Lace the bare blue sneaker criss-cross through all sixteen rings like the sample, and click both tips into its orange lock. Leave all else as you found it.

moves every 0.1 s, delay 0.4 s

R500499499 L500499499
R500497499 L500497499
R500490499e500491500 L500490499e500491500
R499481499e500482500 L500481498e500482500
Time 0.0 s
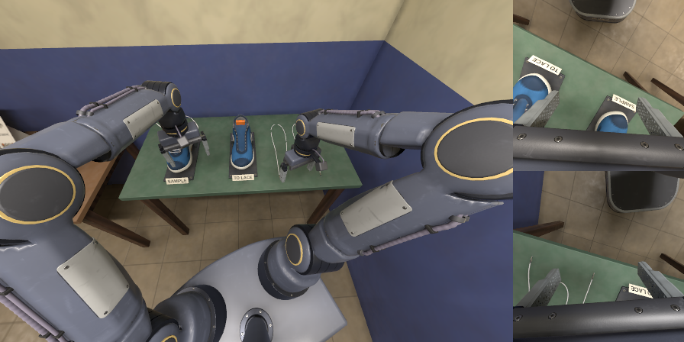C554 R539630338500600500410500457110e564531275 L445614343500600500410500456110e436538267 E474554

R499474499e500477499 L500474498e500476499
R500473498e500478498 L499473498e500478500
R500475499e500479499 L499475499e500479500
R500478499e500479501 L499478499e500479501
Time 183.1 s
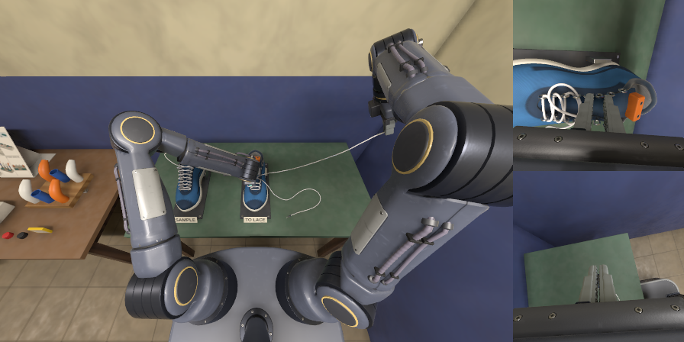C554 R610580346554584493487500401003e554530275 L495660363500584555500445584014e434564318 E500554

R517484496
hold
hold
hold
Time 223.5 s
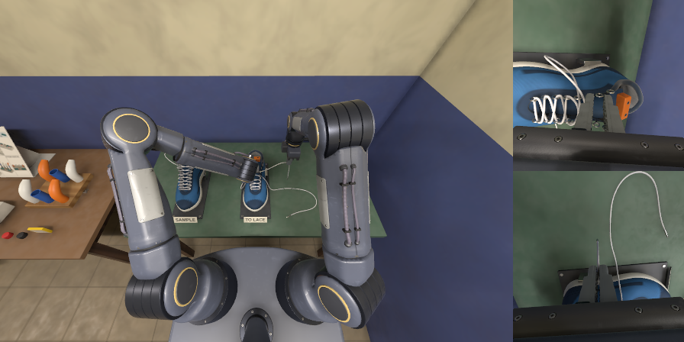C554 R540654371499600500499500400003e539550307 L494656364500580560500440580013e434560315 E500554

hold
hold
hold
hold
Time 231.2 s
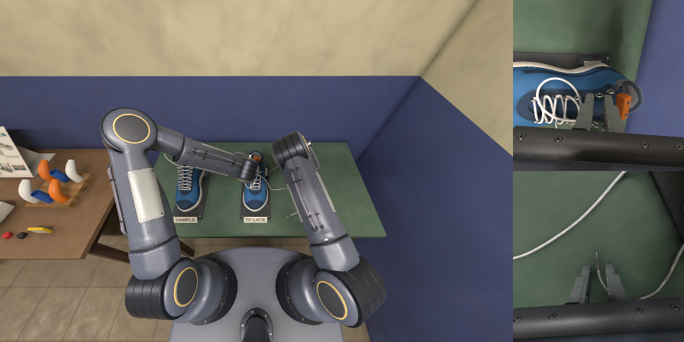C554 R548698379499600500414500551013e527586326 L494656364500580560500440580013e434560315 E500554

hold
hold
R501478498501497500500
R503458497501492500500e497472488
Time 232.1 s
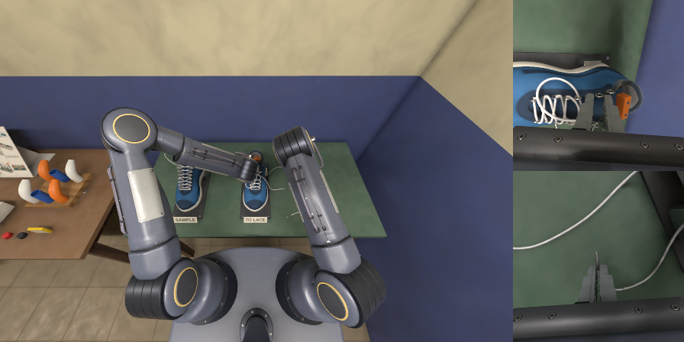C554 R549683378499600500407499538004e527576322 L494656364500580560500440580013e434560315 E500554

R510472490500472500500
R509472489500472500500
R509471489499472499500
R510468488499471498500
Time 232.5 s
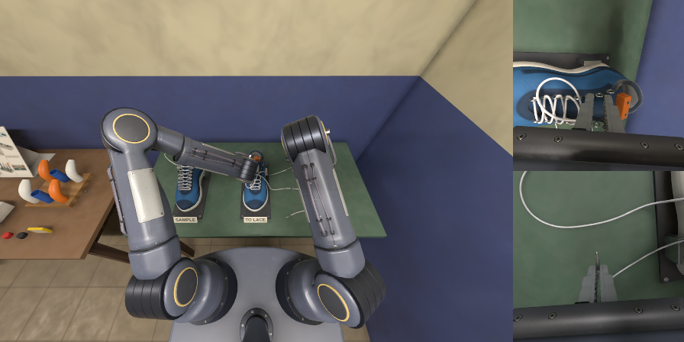C554 R553671375500600500400500500004e531564317 L494656364500580560500440580013e434560315 E500554

R511465487498472498500
R512462486497472497500e508480481
R512459486496472495500
R513456485496472494500
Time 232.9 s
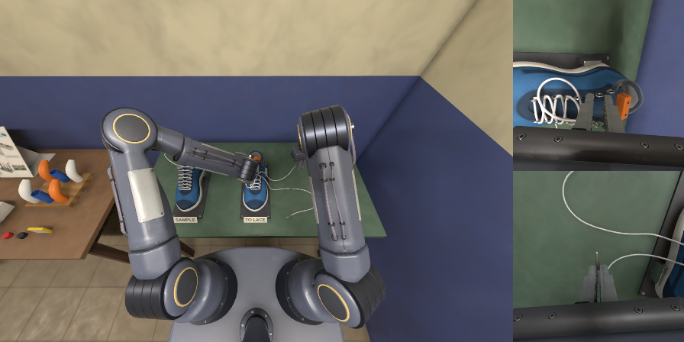C554 R557658370501600500408501460004e537554311 L494656364500580560500440580013e434560315 E500554

R514453485496473493500
R515451485495473493500
R515450485495473492500
R517450484495475491500e506484475
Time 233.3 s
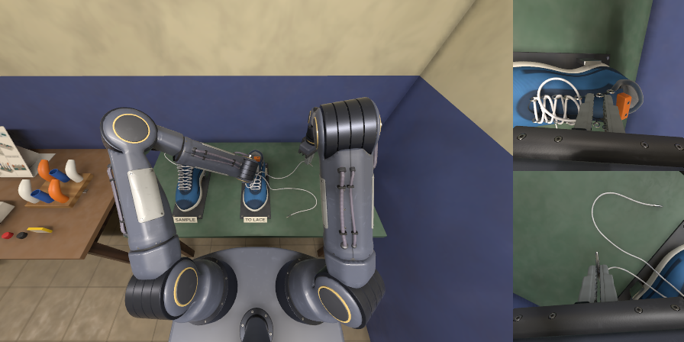C554 R561643365507600497428503431004e541545301 L494656364500580560500440580013e434560315 E500554

R518452485495477491500e505486476
R521455486495480491500
R524458488495484490500
R526462489496488489500
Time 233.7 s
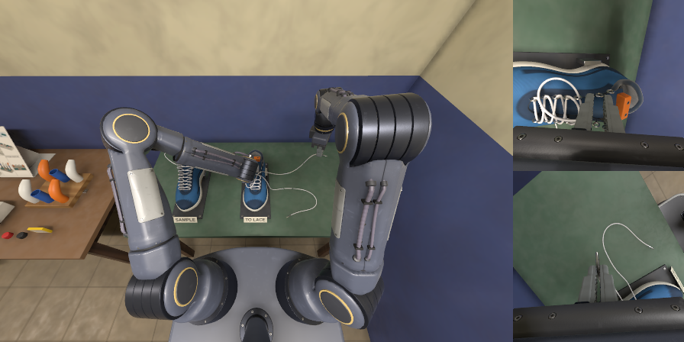C554 R569620359522597495464504407004e545537290 L494656365500580560500440580013e434560315 E500554

R528464490496491488500
R531467491497496487500
R534469493498499486500
R534472494498501486500e495501501
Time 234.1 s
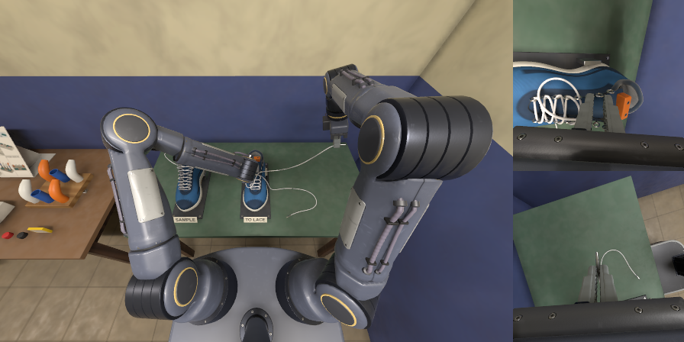C554 R579604354536593496485501401004e548532281 L494656365500580560500440580013e434560316 E500554

R534474494498502487500e494502503
R521483496499502491500
R508493498
hold
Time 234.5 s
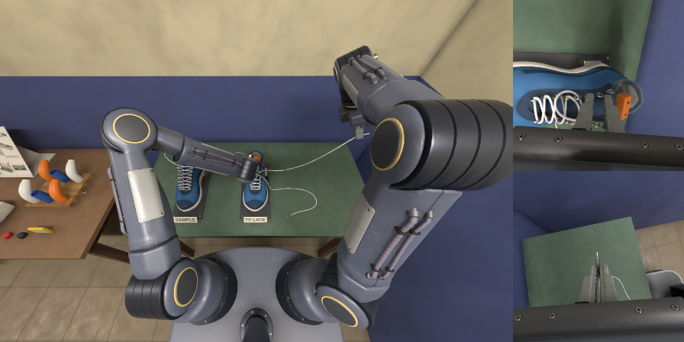C554 R593591352554584493487500401004e549531279 L494656365500580560500440580013e434560316 E500554

hold
hold
hold
hold
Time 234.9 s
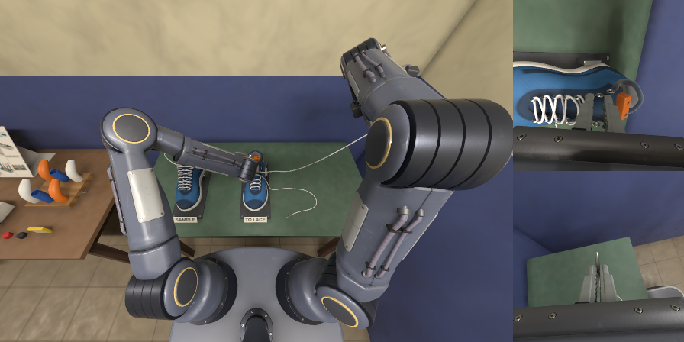C554 R597588351558581492486500401004e548532279 L494656365500580560500440580013e434560315 E500554

hold
hold
hold
hold
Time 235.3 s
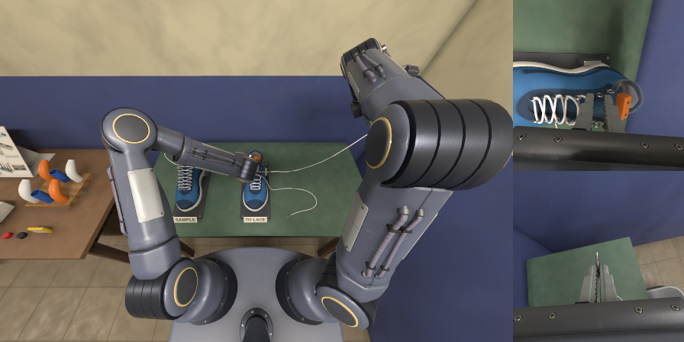C554 R597588351558581492486500401004e548532279 L494656365500580560500440580013e434560315 E500554

R511491497500500497500
R521482496499500494500
R526478495499500495500
R522481495499500496500
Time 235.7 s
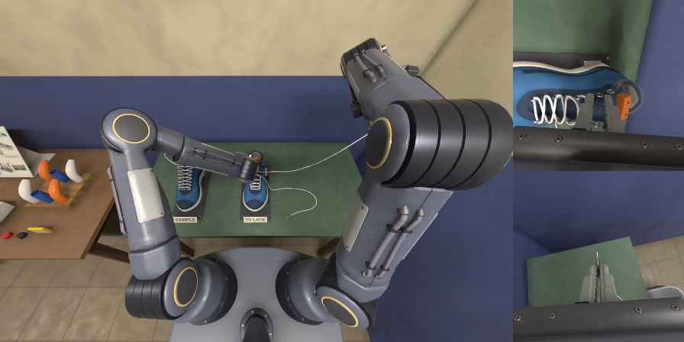C554 R597588351558581492486500401004e548532279 L494656365500580560500440580013e434560315 E500554

R514488496500500498500
hold
hold
hold
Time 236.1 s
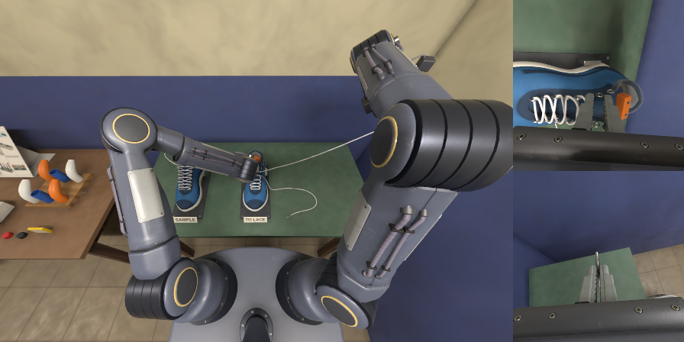C554 R606580350563577491486500401004e550531279 L494656365500580560500440580013e434560315 E500554

hold
hold
hold
hold
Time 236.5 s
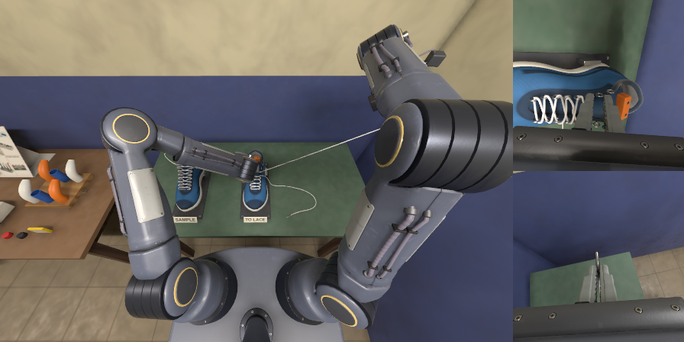C554 R607580350563577491486500401004e551531279 L494656365500580560500440580013e434560315 E500554

hold
hold
hold
hold
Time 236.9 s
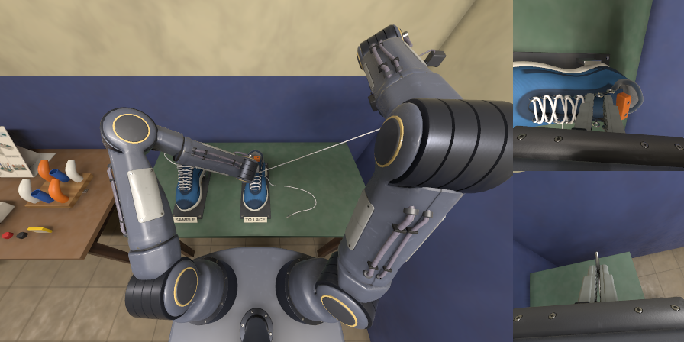C554 R607580350563577491486500401004e551531279 L494656365500580560500440580013e434560315 E500554

hold
L505492485500500500507
L510486470
L518488458
L522496456
R500499499 L527503455499499500500
L530508455497498500500e535506510
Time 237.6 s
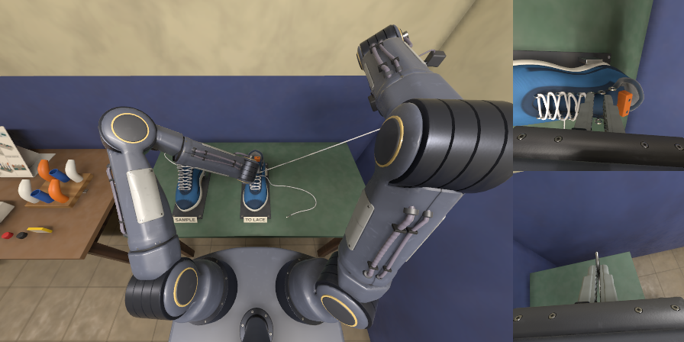C554 R607580350563577491486500401004e551531279 L496653357500580560500440580014e435558313 E500554

L533512460494496499500e536513513
L535516465491494498500
L536520473487491497500
L539523478483488496500
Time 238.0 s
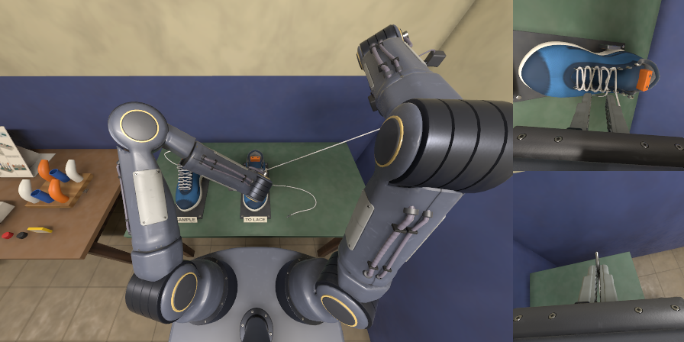C554 R607580350563577491486500401004e551531279 L506654341499581559499441581020e447557315 E500554

L540526486480486495500
L541529490478485494500e521540519
L538530493479486494500e517543518
L533531495481487495500e516543515
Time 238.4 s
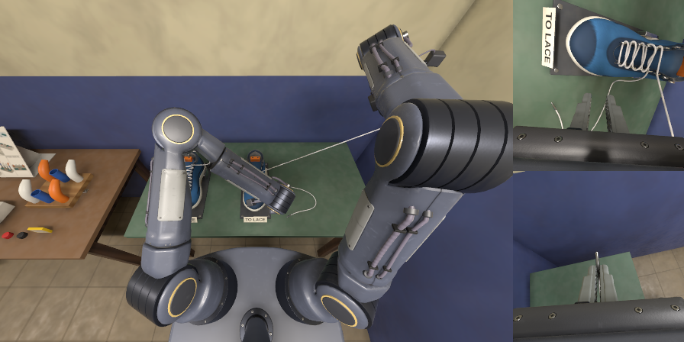C554 R607580350563577491486500401004e551531279 L521662329496590544486456589020e461565320 E500554

L529532495483488496500e515540511
L524532496486490496500e514537508
L516532497492494497500e510533506
L507530498496497498500
